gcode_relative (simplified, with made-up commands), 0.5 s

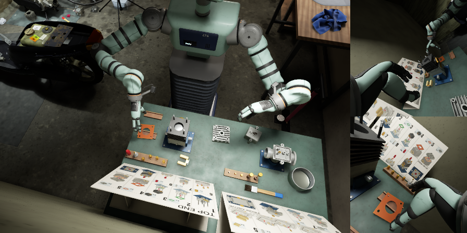R 556 -169 98, 4 18 -98, 100 3 5, 81, tips 13 -10 103, 18 89 104, 3 90 105. L 508 259 240, 23 -37 -90, -49 76 -44, 34, tips 12 -16 104, 17 -62 105, 3 -62 105. Base. Camera 933 93 969, -45 -12 -89, -24 97 -1

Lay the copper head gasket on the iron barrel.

T1 G91 G1 X9.1 Y12.2 Z-57.7 A-9.7 B2.3 C6.0 S80.6
T2 G91 G1 X0.1 Y0.3 Z-0.1 A0.0 B0.0 C0.0 S33.6
